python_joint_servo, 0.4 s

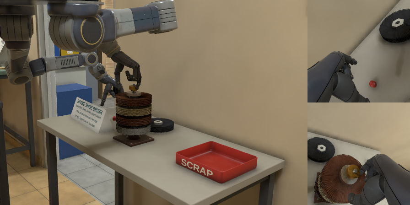R joints -11 96 -100 85 66 -103 124, 442 73 221, 0 -1 -100, 86 -51 0, 32, tips 15 14 124, 13 77 125, 7 43 74, -10 41 66, -21 39 60. L joints 66 53 -75 78 57 -58 -10, 561 351 85, 0 0 -100, -97 23 0, 71, tips 15 12 123, 15 -104 124, 6 -44 74, -10 -40 66, -21 -39 60. Torso joints 603. Base. Camera -325 -976 473, 63 74 -23, 76 -64 2
right.servo_j([-0.188, 1.675, -1.740, 1.477, 1.160, -1.795, 2.161])
right.gripper.move(0.032)
right.move_thumb(0.015, 0.014, 0.124)
right.move_index(0.013, 0.077, 0.125)
right.move_middle(0.007, 0.043, 0.074)
right.move_ring(-0.010, 0.041, 0.066)
right.move_little(-0.021, 0.039, 0.060)
left.servo_j([1.158, 0.919, -1.307, 1.360, 0.987, -1.006, -0.177])
left.gripper.move(0.071)
left.move_thumb(0.015, 0.012, 0.123)
left.move_index(0.015, -0.104, 0.124)
left.move_middle(0.006, -0.044, 0.074)
left.move_ring(-0.010, -0.040, 0.066)
left.move_little(-0.021, -0.039, 0.060)
torso.move(0.603)
base.move(0.000, 0.000, 0.000)

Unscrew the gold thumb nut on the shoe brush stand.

right.servo_j([-0.188, 1.663, -1.741, 1.392, 1.139, -1.763, 2.103])
right.gripper.move(0.034)
right.move_thumb(0.015, 0.013, 0.125)
right.move_index(0.014, 0.081, 0.125)
right.move_middle(0.007, 0.044, 0.074)
left.servo_j([1.162, 0.918, -1.308, 1.368, 0.983, -1.008, -0.173])
left.move_index(0.016, -0.105, 0.124)
left.move_middle(0.006, -0.044, 0.075)
left.move_ring(-0.010, -0.040, 0.065)
base.move(0.000, 0.000, 0.001)
